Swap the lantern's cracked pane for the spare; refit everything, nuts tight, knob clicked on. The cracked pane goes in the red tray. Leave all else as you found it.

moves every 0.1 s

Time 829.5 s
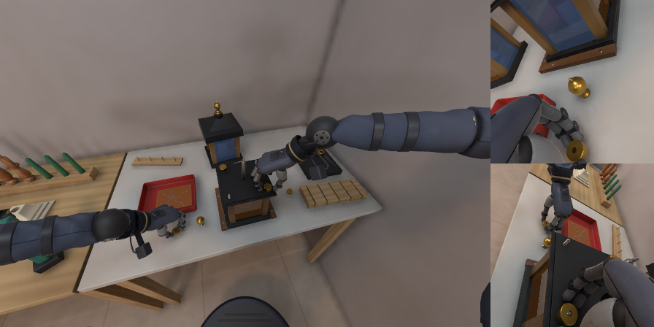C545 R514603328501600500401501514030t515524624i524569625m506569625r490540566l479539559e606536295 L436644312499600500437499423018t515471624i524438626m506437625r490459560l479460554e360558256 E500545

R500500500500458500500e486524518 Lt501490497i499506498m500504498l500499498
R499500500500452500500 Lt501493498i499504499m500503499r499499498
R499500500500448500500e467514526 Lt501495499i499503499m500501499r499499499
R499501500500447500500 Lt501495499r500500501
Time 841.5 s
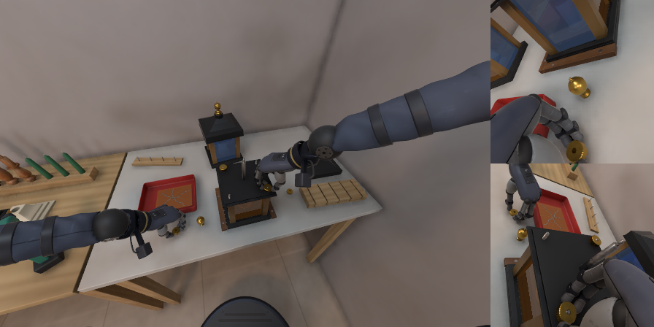C545 R514604329500600500412500548018t514530624i524564625m505561624r490543556l478542551e590505289 L436645312499600500437499423019t515471624i523438626m506437625r490457556l478458551e361559256 E500545

R499500497500514500500t505510498i499493498e498497499 Lt501496499i500503499r500501502l501501502
R499501497499519500500t505509498i499494499m500499500e514515504 Lm500501499r500501503
R498501498500524500500t505507499i499495499m500499500e526532509 Lt501496499i500502499m500501500r500501503l501501503
R499500498500527500500r500500501e520533511 Lt500497499r500501503
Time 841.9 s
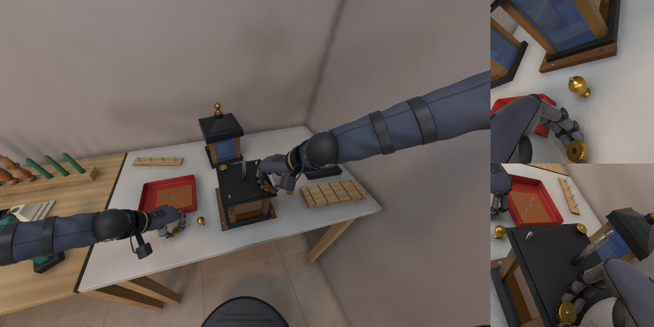C545 R514604328501600500428501569018t514530624i524564626m506562624r490543556l478542551e595510290 L436645312499600500437499423020t515472624i524438625m506437625r490458559l479459554e361559256 E500545

R499500498500529501500t504506499i499496499m500501500l501500501 Lt500496499l500501502
R498501498500538500500t503504499i499497499r500499502l501499502e486509516 Lt500495499i499503499
R498500499500548500500t502503499r500499503l501499503e467498520 Lt501494499m500502499
R498500499501553500500t502502499i500497499m500501500r500499503 Lt501493499m500503499r500500499l500499499
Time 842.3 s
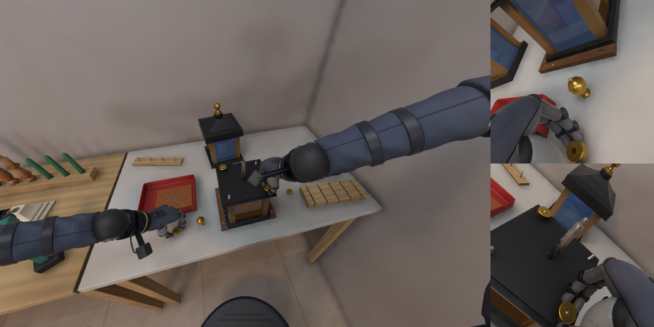C545 R514604328500600499475501597020t515529625i523565626m506563624r490542558l479541553e590515297 L436645312499600500437499422019t515472624i524438625m506437626r490459561l478460556e360559256 E500545

R498500500501554500500t502504499i500496499m501500500r500499503l500499502e448494521 Li499504499r500499498l500499498
R498500500500554500500t502509498i499495499m500498500r500500501
R499500500500553500500t502515496i499493498m500495498r500500499l500500499 Lt501494498i499503499m500502499
R499500501501553499500t503520494i499491497m500493497r500501497e462514518 Lt501495499
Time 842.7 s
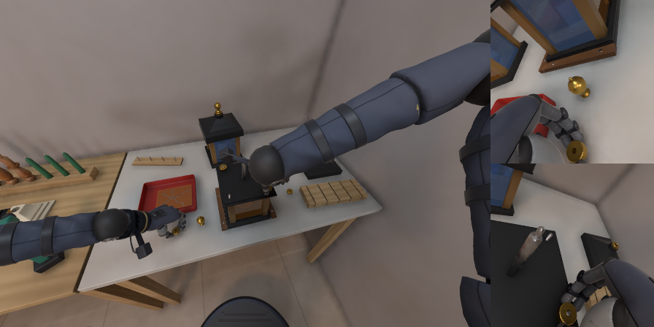C545 R514604328499600500550501587019t514529624i524564626m506563625r490542560l478540555e571514305 L436645312499600500437499423019t515472624i524438625m506437625r490458559l478459554e361559256 E500545

R499500501500554499500t504517495l501501498 Ll501500501
R500500501500554500500m500495498r500501498l501501498 Lr500501501
R500500501501552500500t505515496i498493498r500501498l500501498 Lt501493498i500504499
R500500501500544499500e481505504 Lr500500499
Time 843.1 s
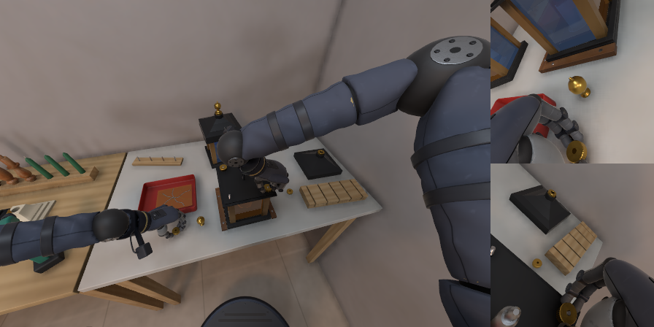C545 R514604328500600500596500527018t513529624i524563625m506562624r490543557l479541552e560521310 L436645312499600500437499422019t515472624i524438625m506437625r490459560l479459555e361559256 E500545

R500500500499537499500t505514496m500496499e468476490 Ll500500499
R500500501500533500500t504511497i499495498m500497499e455457477 Lt500493498m500503499
R500499502502522500500t501504499i500498499m500499499e466468480 Lt500491498i499505499m500504499r500499498l500500498
Rt499499500i500501500m500501500 Lt501490498i499506499l500499498
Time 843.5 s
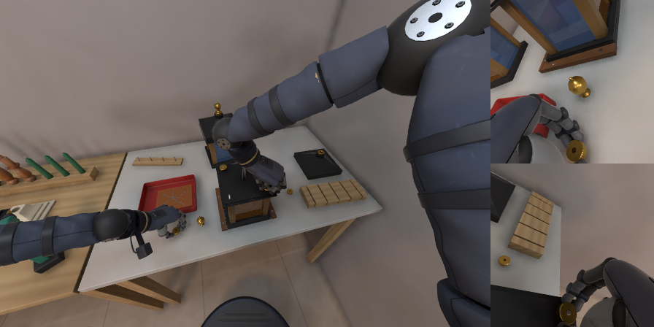C545 R514604328501600500599499483019t515530624i524564625m506563625r490543556l478542551e546510304 L436645312499600500437499423019t515471624i524438625m506437625r490458559l478459553e361559256 E500545

Rt499498500i500501500m500501500 Lr500499498
Rt500496500i500502500m500502500 Lt501492498i499505498l500499499
R501500501500501500500t500496500i500504500m500504500 Lt501494499i499504499m500502499
Lt501495499i499503499r500500501l501500501
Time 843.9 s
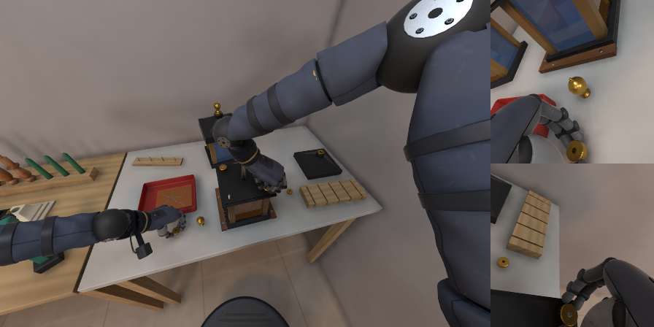C545 R514604328500600500598500481026t514525624i524567625m506566625r490543556l478542551e545510304 L436645312499600500437499423019t515471624i524438625m506437625r490457557l478458552e360559256 E500545

Rt500498500r500499502l500500501 Lt501496499r500501502l501501502
R500500499500497500500t501499500i500501500m500502500r500498504l500499504 Li499503499r500501503
R501500499500479500500r500499503l500499503e514505504 Lt501496499i499502499m500501499l500501502
R501500500500459500500t501500500r500499507l501498505e529511509 Lr500501502l500501502
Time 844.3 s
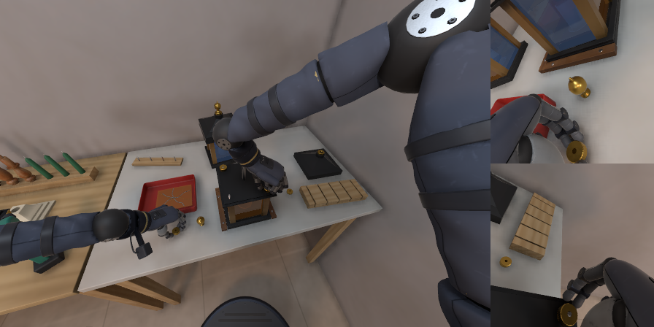C545 R514604328501600500600499493030t514524624i524569625m506569625r490541560l478541554e548510304 L436645312499600500437499423020t515472624i524438625m506437625r490458560l479459554e361559256 E500545

R500500500500448500500t501500500m500501501r500499505l501500503e537515509 Lt500495499i500503499
R500500500500445500500r500499505l500500503e541517507 Lt500492498i500505499m500503499
R500500500500445500500l500500502e544514503 Lt501488497i499506498m500505498r499499498l500499498
R500500500500446501500l500499502 Li499506498
